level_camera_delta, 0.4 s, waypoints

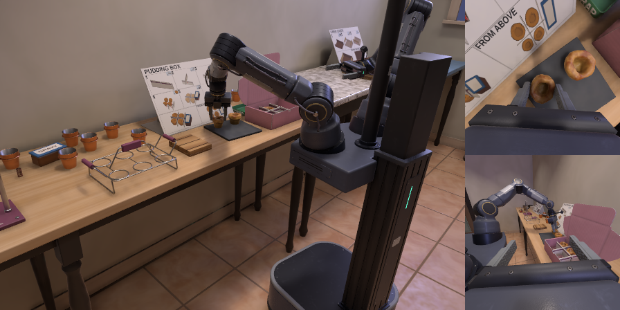R 481 351 1613, -91 7 -41, -42 -11 90, 110. L -50 542 1504, 2 96 29, 100 0 -5, 50. Base. Camera 598, 1 44 90, 100 -3 0

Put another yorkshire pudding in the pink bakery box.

R500500500 L516458503499500500499 B500500500
